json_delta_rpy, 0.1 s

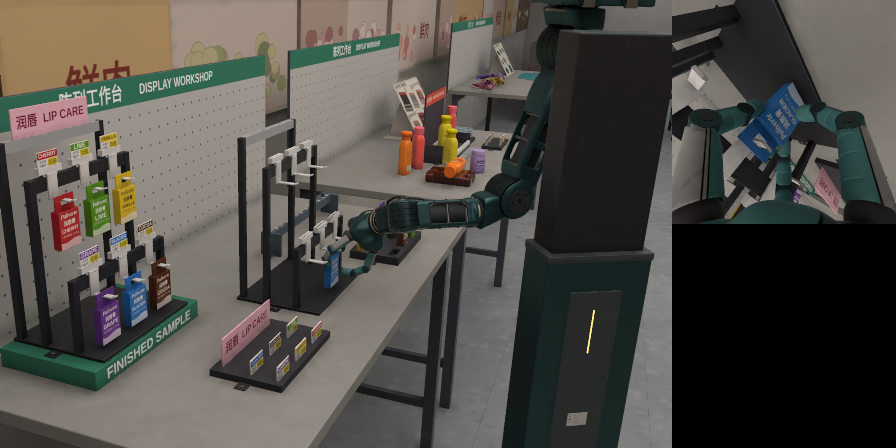R 152 480 75, 32 52 -79, -94 10 -31, 48, tips 0 -37 152, 21 12 149, -31 18 152. Base. Camera -1390 771 700, 93 -17 -32, -17 -98 3

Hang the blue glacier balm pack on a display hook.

{"arm": {"grip": 0.22}}
